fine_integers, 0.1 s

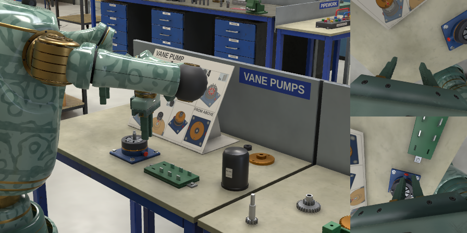R 438 -59 87, 1 0 -100, -77 -64 -1, 17. L 428 221 131, 0 0 -100, -55 -84 0, 60. Base. Camera -284 -1441 659, 48 82 -31, 86 -51 0
43816,-5945,8748,-28408,13304,-53,1742,42790,22103,13095,30061,-8961,-5,5968,0,0,0

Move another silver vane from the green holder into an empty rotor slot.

43031,-10676,7496,-27077,15851,-51,1939,42791,22098,13097,30070,-8963,-8,5968,2,-4,0
